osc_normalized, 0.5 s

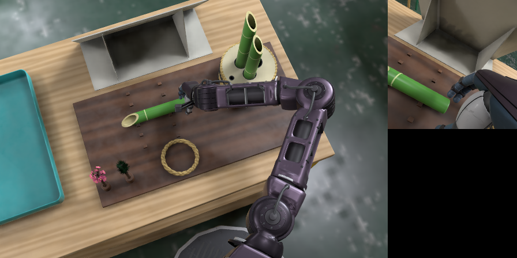R 404 -418 123, 5 26 -97, 65 -74 -16, 43, tips 12 11 104, 19 67 105, 5 67 105, -8 34 55, -18 33 50. Base. Camera 174 10 1354, 13 -28 -95, -89 -45 1

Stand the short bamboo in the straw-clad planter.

[0.482, 0.164, -0.125, -0.205, 0.453, 0.208, -0.08, 0.000, 0.000, 0.000, 0.000, 0.000, 0.000, 0.000, 0.000, 0.000, 0.000, 0.000, 0.000, 0.000, 0.000, 0.000, 0.000, 0.000, 0.000]
